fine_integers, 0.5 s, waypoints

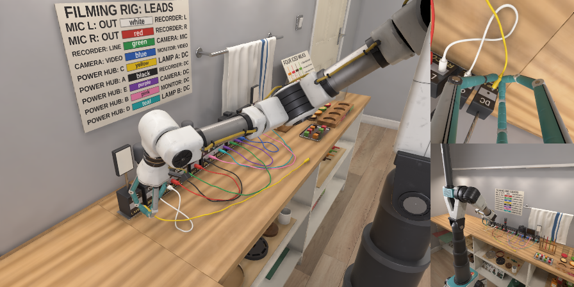R 583 148 47, 29 0 -96, -1 100 -1, 4, tips 0 -16 198, 4 2 199, -4 2 199. Base. Camera 48 555 600, 52 -72 -46, -81 -59 0
58277,14848,4723,-88,28436,-61,383,0,-1633,19804,414,186,19860,-366,181,19866,0,0,0

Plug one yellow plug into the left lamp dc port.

59984,14771,3409,-8,28376,1,1367,0,-256,19329,-1595,-886,18900,1582,-987,18900,-11,-1,1
